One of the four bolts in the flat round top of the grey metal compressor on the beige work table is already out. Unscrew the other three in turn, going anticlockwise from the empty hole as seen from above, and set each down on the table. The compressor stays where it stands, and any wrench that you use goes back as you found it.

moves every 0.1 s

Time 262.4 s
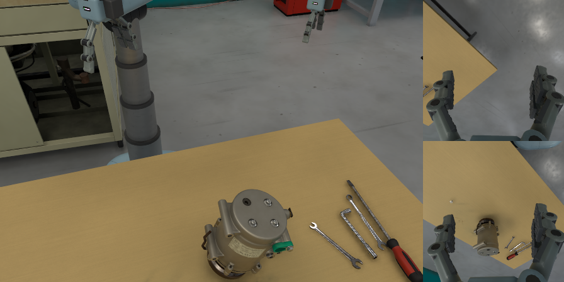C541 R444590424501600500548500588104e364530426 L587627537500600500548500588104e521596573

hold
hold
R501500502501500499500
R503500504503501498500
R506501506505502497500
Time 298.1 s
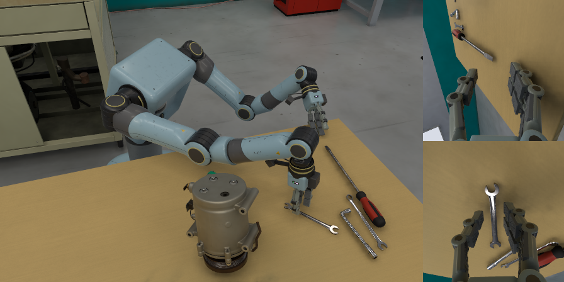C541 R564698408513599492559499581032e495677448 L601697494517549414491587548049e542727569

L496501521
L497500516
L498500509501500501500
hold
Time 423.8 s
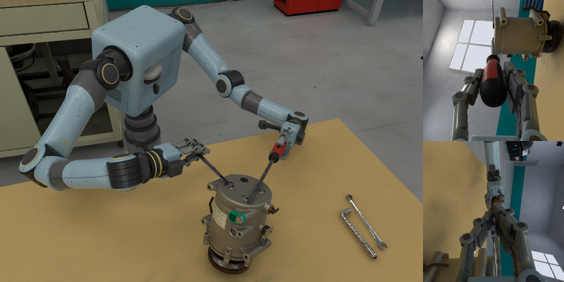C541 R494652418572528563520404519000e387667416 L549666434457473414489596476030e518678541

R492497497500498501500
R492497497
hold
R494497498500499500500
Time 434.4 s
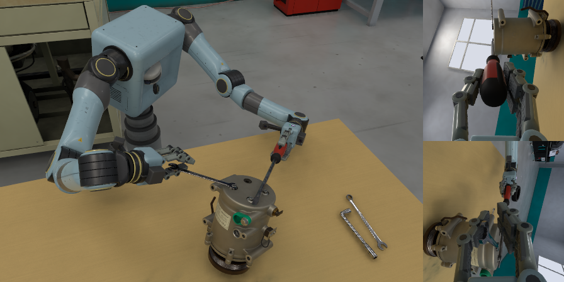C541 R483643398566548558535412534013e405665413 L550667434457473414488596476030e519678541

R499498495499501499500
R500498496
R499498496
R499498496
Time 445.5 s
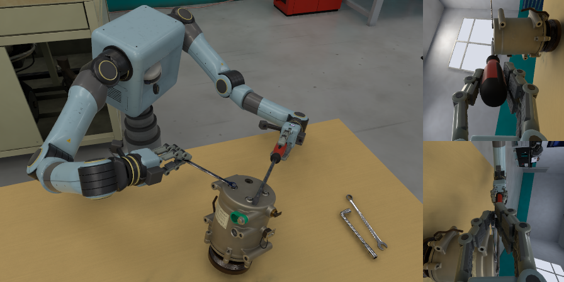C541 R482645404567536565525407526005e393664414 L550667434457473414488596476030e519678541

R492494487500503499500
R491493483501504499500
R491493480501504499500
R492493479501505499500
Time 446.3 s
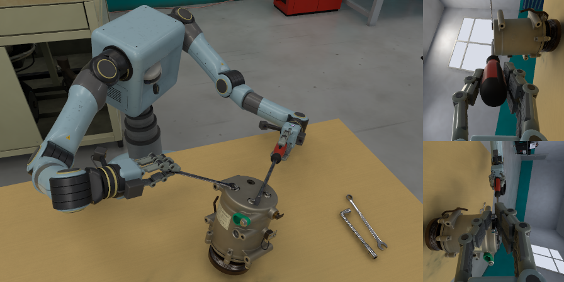C541 R476640390574534559525406522005e395661413 L550667434458473414488596476030e519678541

R499498494
R500499498501501500500 L498499501499502500500
R500500501
R500500502 L498498502
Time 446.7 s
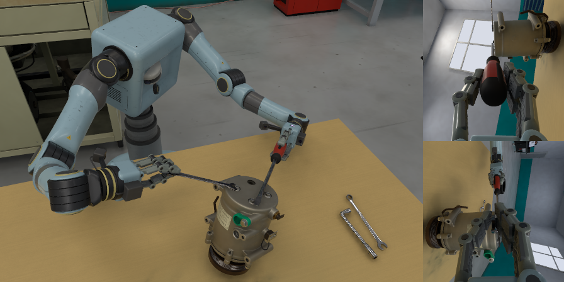C541 R476640389575533558525406521005e395661413 L549667434457473414488596475030e520677541

R499500504
R500500505 L498499502500501499500
R500500505500500501500 L497499501
R501500505 L497499501500502500500
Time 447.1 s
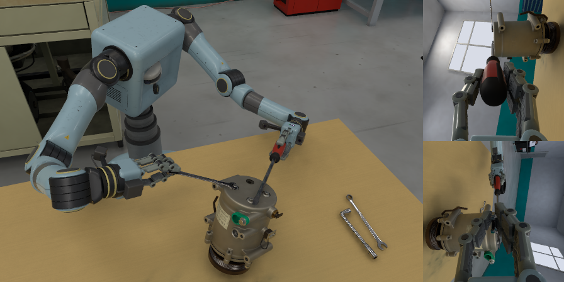C541 R476640390575534558526406521005e393661413 L549667435456473414488596476030e519677541

R501501505 L498499501499502500500
R501501505 L498499502
R501501504 L498498502
R501500504 L498498502500501500500
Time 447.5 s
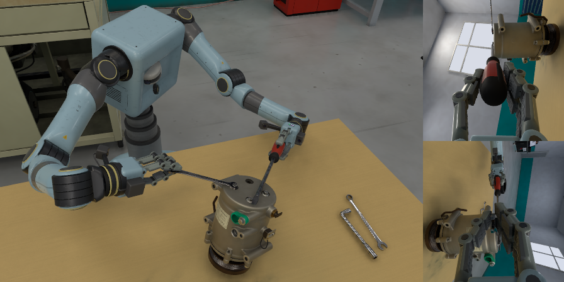C541 R477641392575534557526406521005e392661414 L548667435455473415488596476030e520677541

R501500504
L498499501499501500500
hold
hold
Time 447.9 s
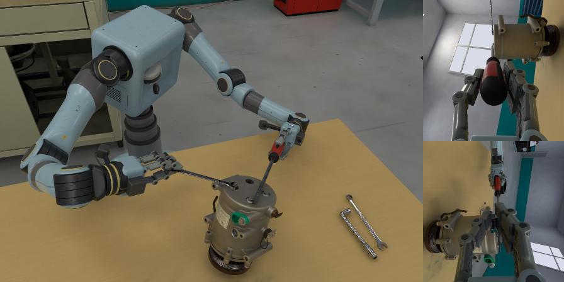C541 R477641392575534558526406521005e391660414 L548667435454473416488596475030e520676541

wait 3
L499498502
hold
R500499501
hold
hold
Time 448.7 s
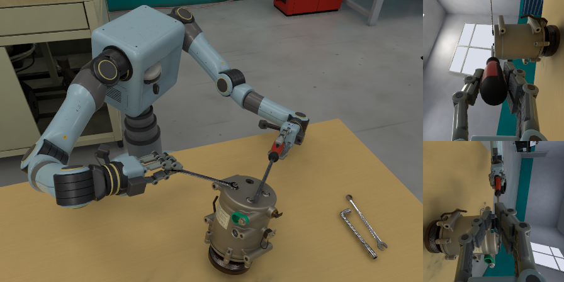C541 R477641392575534557526406521005e391660414 L548667435454473416488596475030e519677541

R501501505501498500500
R502502510502496501500
R505503515503494502500
R506503518504494502500
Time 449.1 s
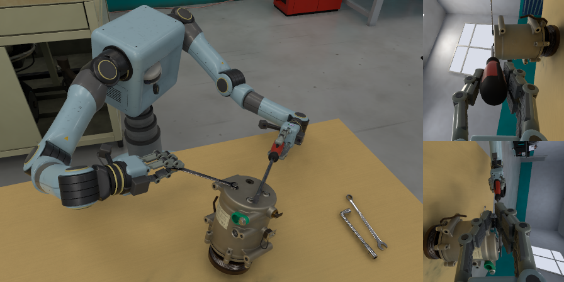C541 R478642395572533561526406520005e393662414 L548667435454473416488596475030e519677541

R508504518504493502500
R507504516504494502500
R507503513503495502500
R505503510503496502500
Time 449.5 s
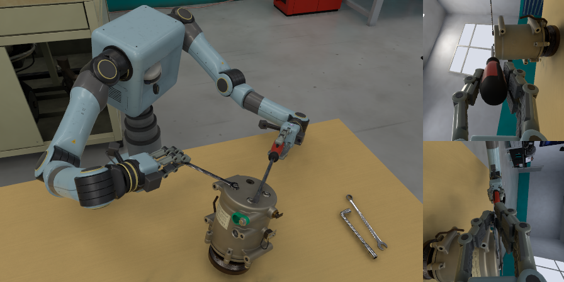C541 R482643401566531568526405518005e398666414 L548667435454472416488596475030e519677541

R504503509
R504504509502499501500
R506505512502499501500 L500498501
R508505515 L500496501499500501500
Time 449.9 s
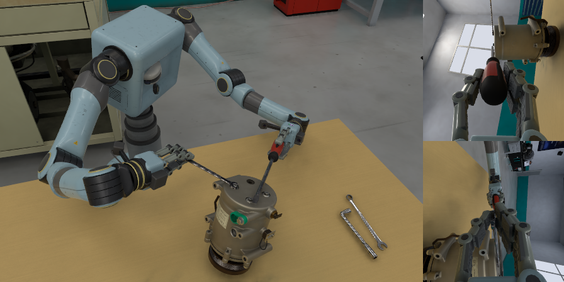C541 R484644405564530570526405517005e399668414 L548667435454473416488596475030e520677541

R511507517502498501500 L501496501498500501500
R512508518502498500500 L500496501498500501500
R515508519502500499500
R517509519501502499500
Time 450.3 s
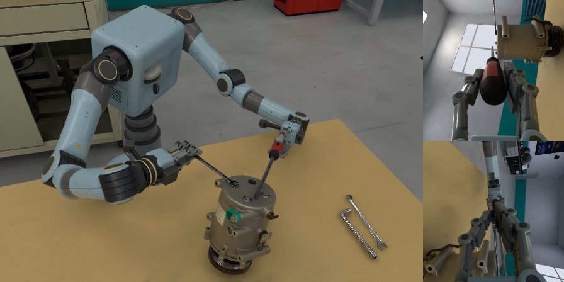C541 R489647412563528572524404516005e400672415 L548666436454471416487596474030e519677541

R518509518501504499500
R519509517500505499500
R520508515499507498500 L500499500
R520507514499509498500
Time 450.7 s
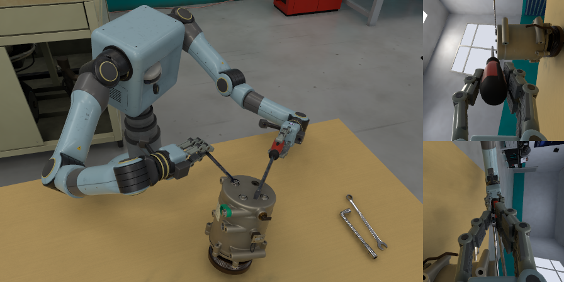C541 R497651419569527567522404516005e398675417 L548665436454471416487596474030e520677541

R520507512499511498500
R520507511498512498500
R520507509498512497500
R518506507499511497500
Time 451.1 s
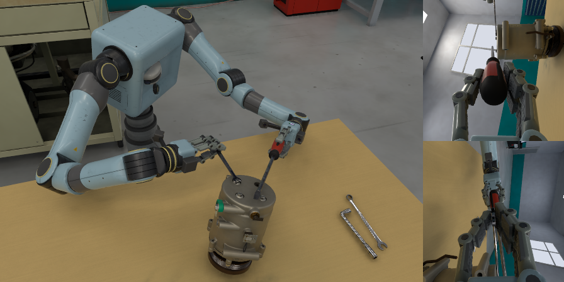C541 R504653423578526556521403515005e394676418 L548665435454471416487596474030e520676541

R516505505499510498500
R514504504499509498500
R511503503499508498500
R508502502500506499500
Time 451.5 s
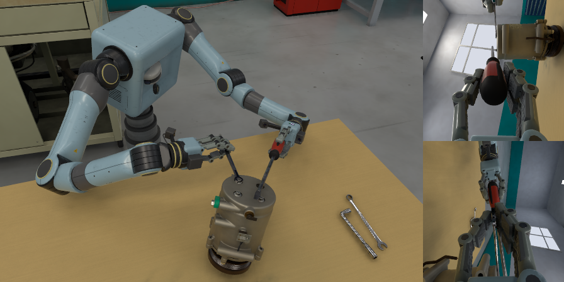C541 R511655424586524545519403515005e393678419 L548665435454471416487596474030e520677541

R506501501500505500500
R504500501500503500500
hold
hold
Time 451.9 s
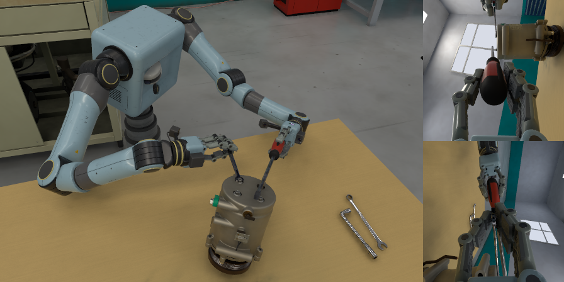C541 R513656425589523539519403515005e393680420 L548665435454471416487596474030e520677541

R502499501501501501500
R506499501502502501500
R509499501502503501500
R511501501
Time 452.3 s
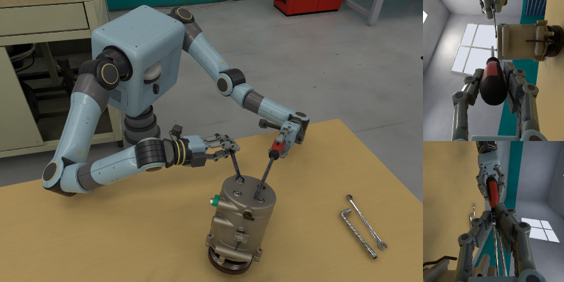C541 R515656425590523538520403514005e396682420 L548665435454471416487596474030e520677541

R512502501501502500500
R513502501500502500500
R512502501500502500500
R510501501500502500500 L499499501499500500500
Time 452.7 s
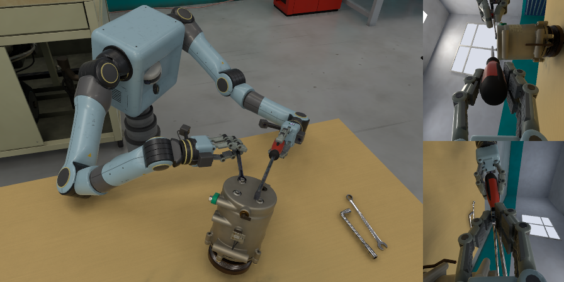C541 R519656425591523535520403513005e404688423 L548665435454471416487596474030e520677541

R507501501
R504500500
R503502500501501499500
L501501498
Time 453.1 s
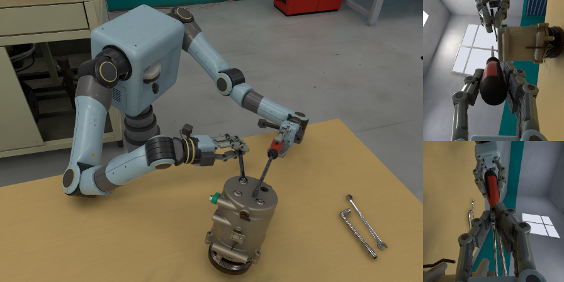C541 R521656424591524533520403514005e406689423 L547665436454470417487595473030e519677541

R501501499500500500500 L501501499
hold
hold
R501500499
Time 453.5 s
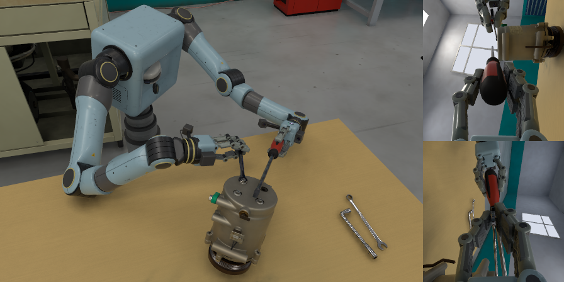C541 R521656425591524533520403514005e407689423 L548665436454470416487595473030e519677541

R500500499
R501499498
R500495499 L500499499
R500491500500500500500
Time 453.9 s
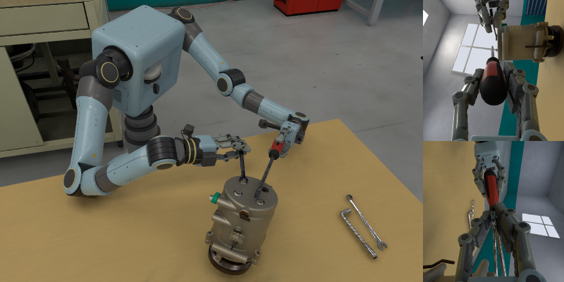C541 R522656424591524534520403514005e407689423 L548665436454470416487595473030e520677541

R499491499
hold
L499499501
hold
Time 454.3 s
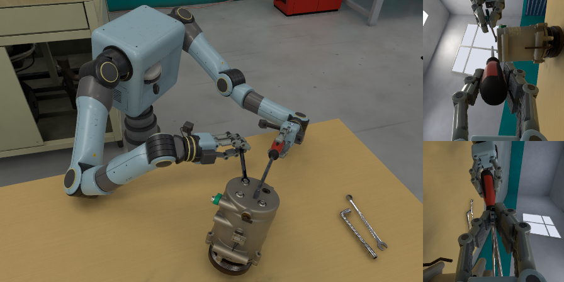C541 R521654424591524534521403513005e408688422 L548665435454470416487595473030e519677541

L500499501
R498499501500499500500
R494498501501498501500
R489497500501496501500
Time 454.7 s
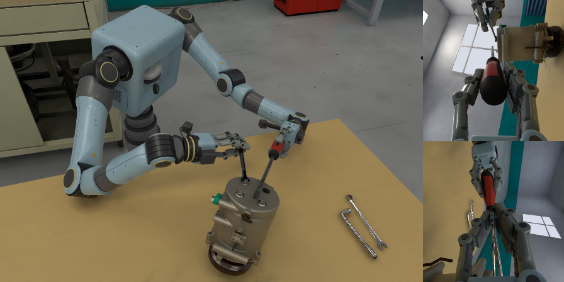C541 R521653424591524535521403513005e407687422 L548665435454470416487595473030e519677541

R483496500502493502500
R477495498503490503500
R470493495504488504500
R466492492504487505500
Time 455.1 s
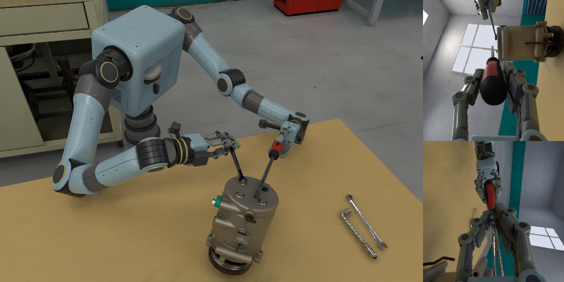C541 R512652424584526547523403512005e401681419 L548665435454470416487595473030e519677541

R464490487504486505500
R464489484504486505500
R466488480503488505500
R468488477501491505500
